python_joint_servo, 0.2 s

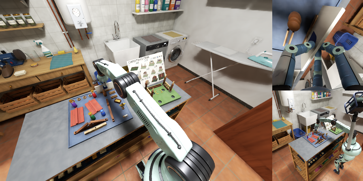R joints -10 60 38 -1 59 12, 744 129 99, 28 5 -96, 96 -4 28, 4, tips 0 -16 147, 6 4 146, -6 4 147. Torso joints 292. Base. Camera 41 171 684, 60 -33 -73, -48 -87 0
arm.servo_j([-0.170, 1.051, 0.660, -0.025, 1.025, 0.212])
arm.gripper.move(0.004)
arm.move_thumb(0.000, -0.016, 0.147)
arm.move_index(0.006, 0.004, 0.146)
arm.move_middle(-0.006, 0.004, 0.147)
torso.move(0.292)
base.move(0.000, 0.000, 0.000)

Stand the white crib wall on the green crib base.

arm.servo_j([-0.171, 1.034, 0.645, -0.025, 1.055, 0.212])
arm.gripper.move(0.000)
arm.move_thumb(0.000, -0.005, 0.142)
arm.move_index(-0.005, -0.003, 0.139)
arm.move_middle(0.007, -0.004, 0.139)
